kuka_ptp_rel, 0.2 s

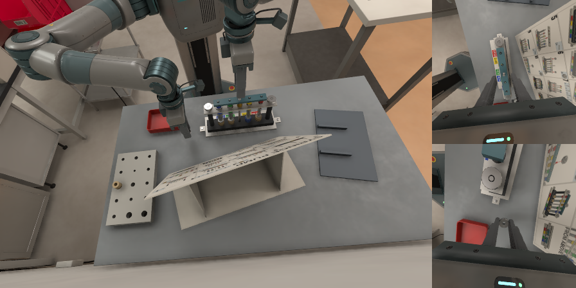R joints 106 40 -104 106 -79 83 -17, 588 -203 63, -1 0 -100, 99 -16 -1, 26. L joints 110 13 -88 85 108 -98 -31, 599 -4 207, 0 0 -100, 97 -25 0, 42. Torso joints 574. Camera 992 -162 659, -47 6 -88, 32 94 -10

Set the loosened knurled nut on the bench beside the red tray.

R: PTP_REL {A1 -1.76, A2 0.40, A3 -0.69, A4 0.30, A5 -1.77, A6 -1.47, A7 1.52}
R: GRIP(0.0)
L: PTP_REL {A1 -0.45, A2 -0.01, A3 -0.16, A4 0.46, A5 -0.39, A6 0.41, A7 0.35}
